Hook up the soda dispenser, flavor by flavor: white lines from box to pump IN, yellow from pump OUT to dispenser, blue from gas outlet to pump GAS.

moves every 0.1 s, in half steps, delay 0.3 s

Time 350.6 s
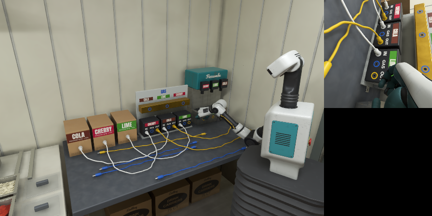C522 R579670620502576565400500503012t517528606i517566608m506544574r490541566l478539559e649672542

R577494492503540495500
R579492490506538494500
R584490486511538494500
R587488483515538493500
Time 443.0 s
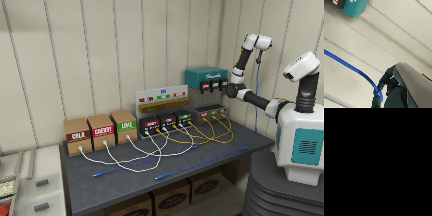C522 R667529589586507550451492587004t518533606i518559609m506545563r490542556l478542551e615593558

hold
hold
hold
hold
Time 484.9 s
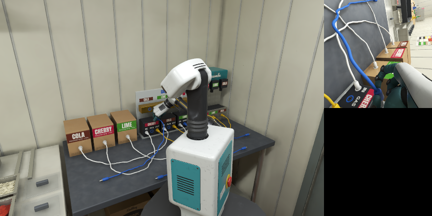C522 R490655579472579554419511442003t518534606i524558608m507545563r489543556l478542551e566634506

R494510495503504501500t502512494i502488492m500500499
Rt501507497i502492496
R501496496t501506497
hold
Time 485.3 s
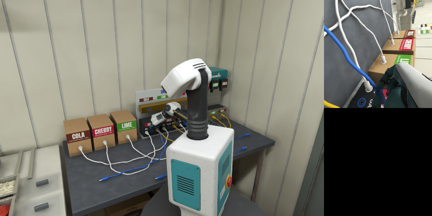C522 R487668579475576560413509452004t518533606i518558608m507545563r489543556l478542551e568641502

hold
hold
R499494498
hold
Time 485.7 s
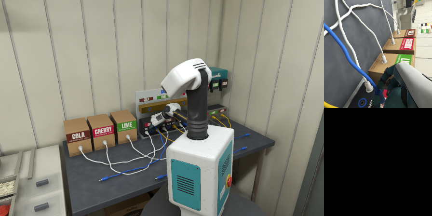C522 R487668579476575561412510453004t519533607i519559608m507545562r489543556l478542551e568641502

R499494498
hold
hold
hold
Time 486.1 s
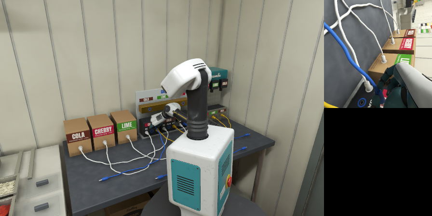C522 R487668579476575561412510453004t519533607i519558608m507545562r489543556l478542551e567641502

R501514497
R502536499
R503562501
R501570504499502503500
R501562504
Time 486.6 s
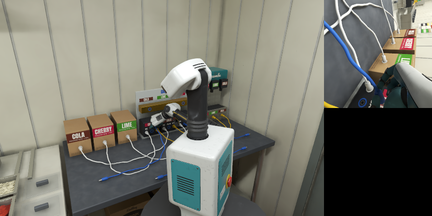C522 R487670580476575561412510453004t519533607i519558608m507545562r489543556l478542551e567642502

R501546502
R502522499
hold
Rt499508496i501491496m500500501
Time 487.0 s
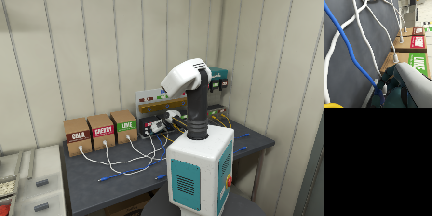C522 R487683581475576561412508454004t519533607i519558608m507545562r489543556l478542551e565647500

hold
hold
R499496498
R499494503499498498500
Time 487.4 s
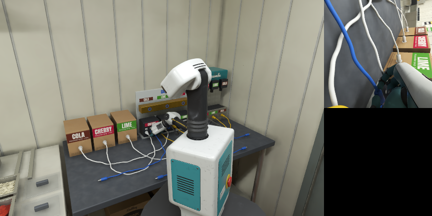C522 R487685581475576561412508454004t519533607i519559608m507545562r489543556l478542551e564648499

R497494505
R496494508497498497500
R495494506
R495494506497498499500
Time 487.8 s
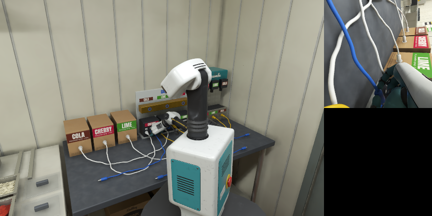C522 R487685582475576560412509453004t518533607i519559608m507545563r489543556l478542551e563648499

R495494506497498499500
R495494506497498497500
R495494506
R495494506
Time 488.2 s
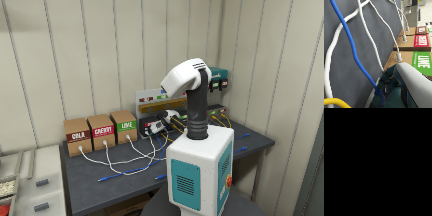C522 R486685583476577558413509452004t518533607i519559608m507545563r489543556l478542551e558648500

R495494506
R495496506
R495496506
R498494507
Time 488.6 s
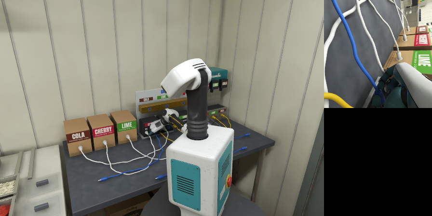C522 R485685585476578557413510451004t518533607i519559608m507545563r489543556l478542551e553647501

R498492507t500509496i501490495
R496494508t500511495i501488494
R494494508t501513494i502487493
R495494510t501514492i503485491
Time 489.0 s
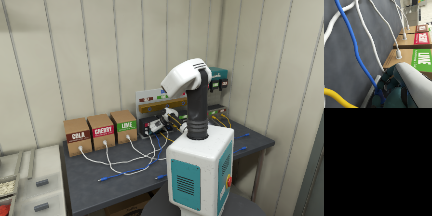C522 R484685587476579557413509451004t518533607i519559608m507545563r489543556l478542551e550647502

R504496492t501516491i503484490
hold
hold
hold
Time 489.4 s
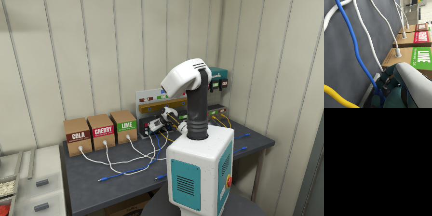C522 R483684588476578557413509451004t520533606i520558608m507545563r489543556l478542551e547645503

hold
hold
R500494500508498504500t501518490i502483489
R497494505513498507500
R495492512518498509500t501516491i502484490
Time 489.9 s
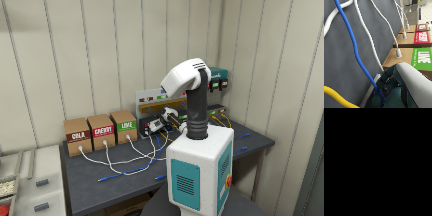C522 R484685588476578557413509451004t518533607i520558608m507545563r489543556l478542551e549646502

R494492514518500509500t501517491
R493492519513500507500t501518490i503483489
R492494521t500518490
hold
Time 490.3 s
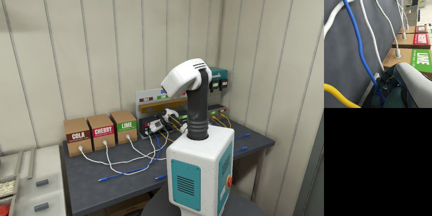C522 R483684589472573563414509451004t520533607i519558608m507545563r489543556l478542551e551647502

R493496519
hold
hold
hold
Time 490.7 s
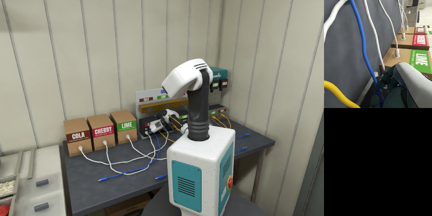C522 R483684589470570565414510450004t521533606i518558608m507545563r489543556l478542551e551647501

R499496509
R502496499
R501496497
hold
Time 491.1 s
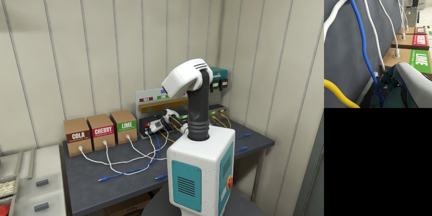C522 R483684589470570565414510450004t521533606i518558608m507545563r489543556l478542551e551647501

hold
hold
R500496500t499515492i503486492
Rt500506497i501494497
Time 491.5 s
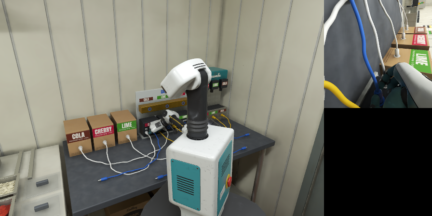C522 R483684589470570565414510450004t521533607i518558608m507545563r489543556l478542551e554648501

Rt500499500i500501500
Rt501496501i500503500
Rt500494501i499505499
Rt499493501i499508500m500499505r500499502l500500502
Rt497492501i499509500m500499506r500498506l501498505
Rt496491501i498510501m500500506r500498504l501497506
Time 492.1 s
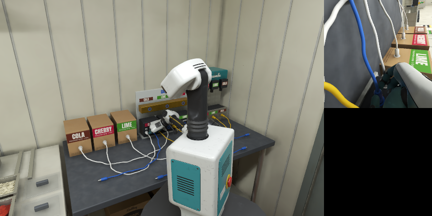C522 R483684589471570565414510451005t520532607i518559608m507545563r489543556l478542551e554648501

Rt496491500i498510501m500500506r500499507l500498503
Rt497491500i498510501m500499505r500499505l500500502
Ri499509502l500500502
Rt500497499m499499502
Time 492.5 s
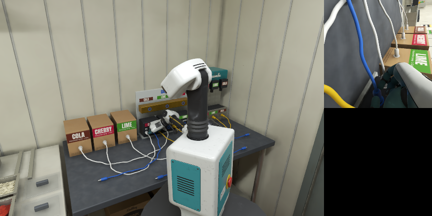C522 R483684589471570566413510451008t518530606i518562606m507544568r490541560l479540555e554648501

Rt501498500r500500501
Rt502500500i498506503l501500501
Rt502501500
Rt503502500i498506503
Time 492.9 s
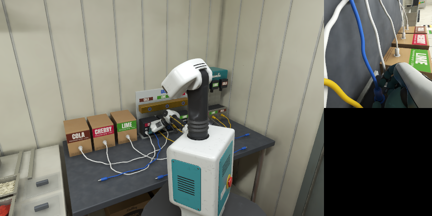C522 R484684589471570566414510451017t515523605i518566606m506543574r490540565l478540558e554648501

Rt503502500l500499501
R494500489t503502500
R498502480t503502500
R502504472t503502500i499505502
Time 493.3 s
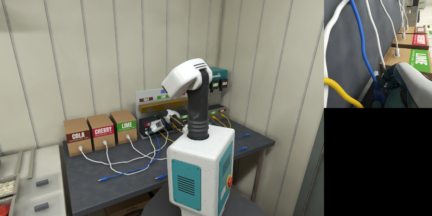C522 R484684589470570565414510450016t515524605i517567608m506543574r490540566l479540559e554647501

R505502469i499504502
R504500473t500501501
Rt499501501i499502500
hold
